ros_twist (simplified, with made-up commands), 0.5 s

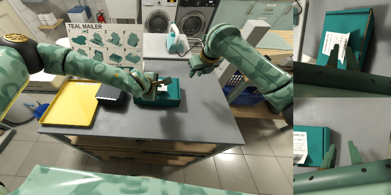R 572 -173 152, 32 2 -95, 29 -95 8, 30. L 503 -9 104, 57 -39 -73, -79 -2 -61, 17. Base. Head 6 53. Camera 133 8 527, 59 7 -80, 11 -99 0

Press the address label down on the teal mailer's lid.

right_twist: {linear: {x: 0.000, y: 0.000, z: 0.000}, angular: {x: 0.00, y: 0.00, z: 0.00}}
right_gripper: {position: 0.030}
left_twist: {linear: {x: -0.026, y: 0.019, z: 0.033}, angular: {x: 0.00, y: 0.00, z: 0.00}}
left_gripper: {position: 0.020}
cmd_vel: {linear: {x: 0.000, y: 0.000}, angular: {z: 0.000}}
head: {pan: 0.00, tilt: 0.00}
